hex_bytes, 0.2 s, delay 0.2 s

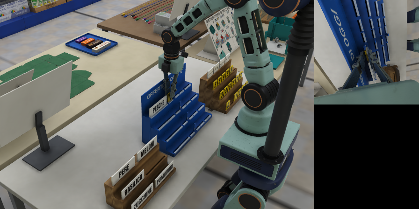R 64 847 1309, 0 100 0, 82 0 -57, 14. Base. Camera 1049, 0 57 82, 100 -1 0

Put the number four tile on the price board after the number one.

86184570C800800800E60800800800
